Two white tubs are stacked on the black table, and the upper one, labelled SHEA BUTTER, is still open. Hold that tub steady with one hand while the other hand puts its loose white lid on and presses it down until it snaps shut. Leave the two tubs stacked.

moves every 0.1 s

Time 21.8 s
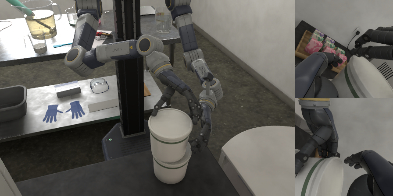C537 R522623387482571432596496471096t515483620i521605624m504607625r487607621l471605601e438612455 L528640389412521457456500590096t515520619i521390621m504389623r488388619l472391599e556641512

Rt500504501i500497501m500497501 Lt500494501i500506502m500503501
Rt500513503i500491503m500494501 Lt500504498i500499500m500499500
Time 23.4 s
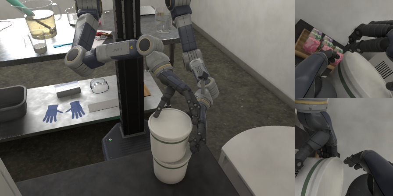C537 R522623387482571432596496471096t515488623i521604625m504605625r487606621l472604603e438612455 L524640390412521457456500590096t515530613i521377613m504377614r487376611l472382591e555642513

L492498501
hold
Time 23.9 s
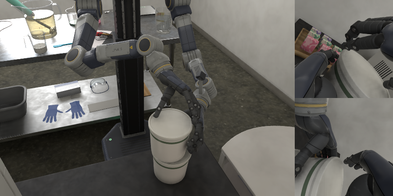C537 R522623387482571432596496471096t515488623i521604625m504605625r487606621l472604603e438612455 L522640389412521457456500590096t515530613i521378614m504377615r487377611l472382592e555642513

Lt500488507i500513508m500513508r500512508l500511509
Lt500490506i500512507m500513507r500511508l500505504
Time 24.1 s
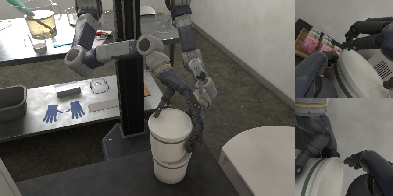C537 R522623387482571432596496471096t515488623i521604625m504605625r487606621l472604603e438612455 L522640389412521457456500590096t515524617i521385619m504384620r488384616l472390598e555642513

Lt500494504i500499500m500505503r500505503l500504503
Lt500497502m500503502r500504502
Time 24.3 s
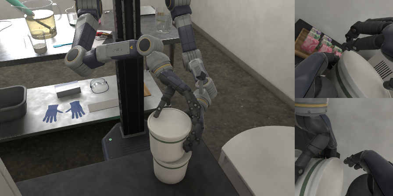C537 R522623387482571432596496471096t515488623i521604625m504605625r487606621l472604603e438612455 L523640389412521457456500590096t515518620i521388621m504390623r488389620l472391599e555642513

Li500501501m500499500r500505502l500505503
Lt500503497i500506503m500501500
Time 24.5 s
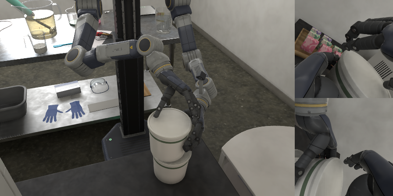C537 R522623387482571432596496471096t515488623i521604625m504605625r487606621l472604603e438612455 L522640389412521457456500590096t515517621i521386620m504390623r488391620l472394601e555642513

Lt500500498i500508503m500502500
hold
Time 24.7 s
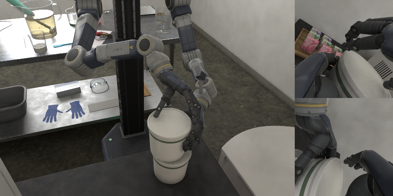C537 R522623387482571432596496471096t515488623i521604625m504605625r487606621l472604603e438612455 L522640389412521457456500590096t515519619i521390622m504390623r488394621l472396602e555642513

Lt500496502i500508504m500506503r500505500l500503502
Lt500494502m500505502
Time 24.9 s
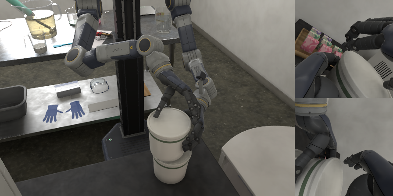C537 R522623387482571432596496471096t515488623i521604625m504605625r487606621l472604603e438612455 L522640389412521457456500590096t515519618i521391622m504391623r488394621l472396602e555642513

hold
Lt500494502
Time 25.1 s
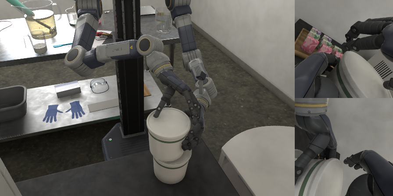C537 R522623387482571432596496471096t515488623i521604625m504605625r487606621l472604603e438612455 L522640389412521457456500590096t515517619i522391623m504393625r488397621l472399604e555642513

Li499507503r500502501
hold
hold
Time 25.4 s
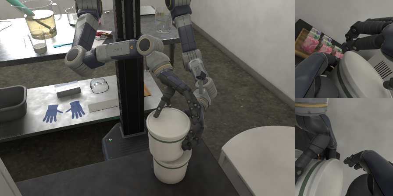C537 R522623387482571432596496471096t515488623i521604625m504605625r487606621l472604603e438612455 L522640389412521457456500590096t515517620i521392623m504393625r488398622l472399604e555642513

R493499501
R488498502 Lt500495501r500501500
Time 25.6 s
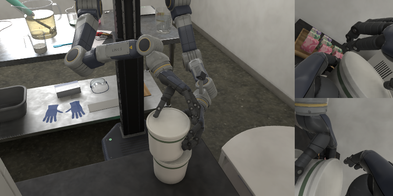C537 R521623387482571432596496471096t515488623i521604625m504605625r487606621l472604603e437612456 L523640389412521457456500590096t515518620i521392623m504394625r488398622l472399604e555642513

R487498502
R489499501 Lt499496501i500505502r500499500
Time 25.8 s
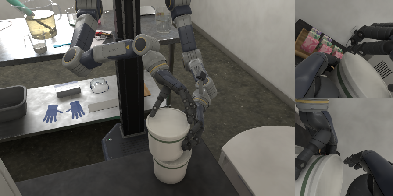C537 R518623388482571432596496471096t515488623i521604625m504605625r487606621l472604603e435613456 L522639389412521457456500590096t515518620i521392623m504394625r488398622l472399604e555642513

R494502501500501500500 Lt499495501r500501500
R498505501
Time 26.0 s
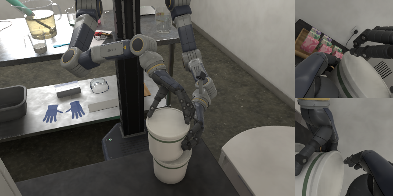C537 R516623388482571432596496471096t515488623i521604625m504605625r487606621l472604603e434614456 L522640389412521457456500590096t515518619i521392623m504394625r488398622l472399604e555642513

R500507502 Lt500494502i499506502r500501500
R500507501
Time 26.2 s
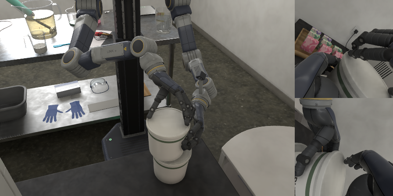C537 R516624388482571432595496470096t514488623i520604625m504605625r487606621l472604603e434615457 L522640389412521457456500590096t515518619i521392623m504394625r488398622l472399604e555642513

R499508501 Lr500501500
R499510500500500500500i502502500 Li500506502
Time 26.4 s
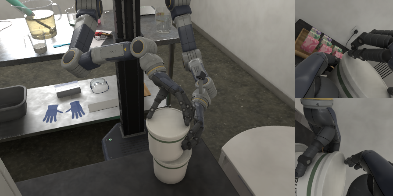C537 R517625388482570431595495470096t512488623i519604625m504605625r487606621l472604603e433615457 L522639390412521457456500590096t515517620i521392623m504393625r488398622l472399604e555642513

R499513500t504501501
R499515500t506501501
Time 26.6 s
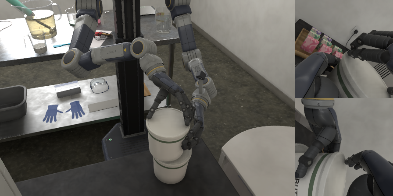C537 R517625388483570430595494471096t509488622i518604624m504605625r487606621l472604603e433616457 L522639390412521457456500590096t515517620i521392623m504393625r488397621l472399604e555642513

R499516499t509501501i504502500
R499515498t511501501
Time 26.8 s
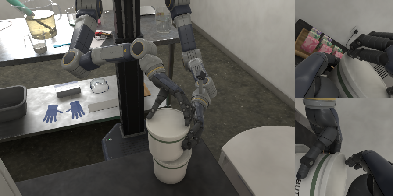C537 R517626388483569430595494471096t508488622i516605624m504605625r487606621l472604603e433617458 L522639390412521457456500590096t515516620i521391623m504393625r487397621l472399604e555642513

Rt513502502i507502500 Lt499497501r500503501
R498513498t515502502i508501500
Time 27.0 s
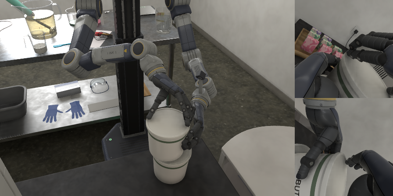C537 R517626388483569430595494471096t508487622i516605624m504605625r487606621l472604603e433617458 L522639390412521457456500590096t515516620i521391623m504393625r487397621l472399604e555642513

R498507498t516503502i509502500
R498500498t517503502i510501500
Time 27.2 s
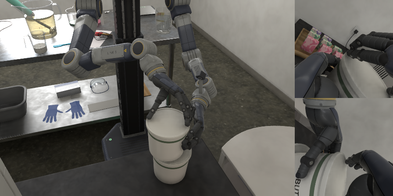C537 R517625388482569430595495470096t510488623i518606624m504605625r487606621l472604603e433616457 L522639390412521457456500590096t515517620i521392623m504393625r487398622l472399604e555642513

R499495499t516503501 L499500500
R500492501t513503501i506500500
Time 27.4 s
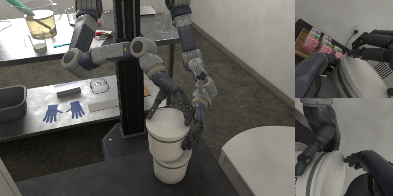C537 R516624387482570431595496470096t517488623i524606624m504605625r487606621l472604603e434615457 L522639389412521457456500590096t515518620i521393624m504394625r487399622l472399604e555642513

R501494503 Lt499497500i500504501m500501500r500501500
Rt498504501i497498501m500499500
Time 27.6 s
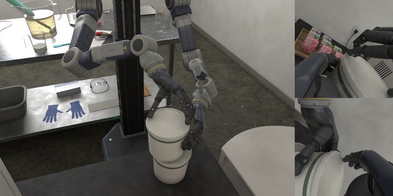C537 R517623387482570431595496471096t523490624i527606624m504605625r487606621l472604603e434614456 L522639389412521457456500590096t515518620i521393624m504394625r487399622l472399604e555642513

Rt494499500i495499500m499500500 Lt499498499
R499499501t493498499i495499500m499500500 Lt500496501i500504502
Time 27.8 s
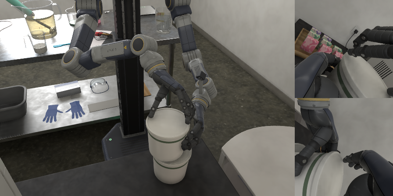C537 R517623388482571432595496471096t520492624i524605625m504605625r487606621l472604603e434614456 L522639389412521457456500590096t515518619i521393623m504394625r487398622l472399604e555642513

Rt495497499m500501500 Lt500495502i500505502
hold
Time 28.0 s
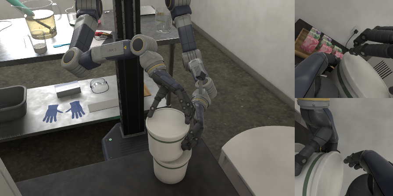C537 R517623388482571431595496470096t517489623i521605624m503605625r487606621l472604603e434614456 L522640389412521457456500590096t515518619i521392623m504394625r487398622l472399604e555642513

Rm501500500 Lt499495502m500502501l500501500
Rt499494497i500507497m500507497r500507497l500506496 Lr500502501
